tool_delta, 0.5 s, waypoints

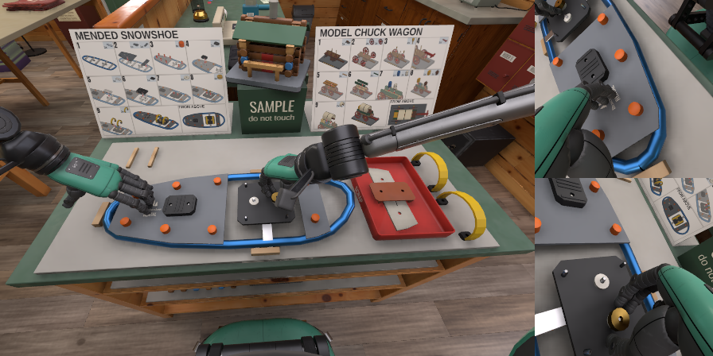R 28 402 271, 2 100 -1, -72 2 70, 32, tips 15 23 124, 24 70 125, 6 70 125, -10 41 65, -21 40 59. L -342 401 238, -24 97 -1, -97 -24 -6, 96, tips 15 29 114, 21 -122 114, 4 -122 115, -13 -123 111, -29 -119 90. Base. Head -3 43. Camera 1278, 1 78 63, 100 -1 0

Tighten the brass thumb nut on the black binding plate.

R499504498498500445501t500499500i500500500m500500500r500499500l500499501 L501502507496501500500t501500500i500500500m500504503r500500500l500500500 B500500500
